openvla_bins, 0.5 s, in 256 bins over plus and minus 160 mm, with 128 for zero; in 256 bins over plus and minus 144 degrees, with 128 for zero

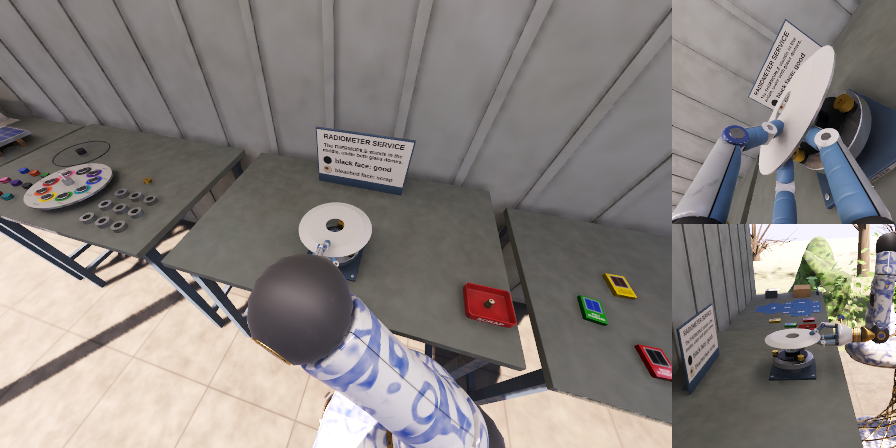R -25 61 655, 29 -72 63, 2 67 75, 0, tips 0 -8 145, 4 4 145, -3 5 144. Base. Head 17 48. Camera 673, 0 -67 -74

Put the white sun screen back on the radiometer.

129 143 147 128 128 128 96 128 128 128 128 128 128 128 128 128 128 128 128 128 128
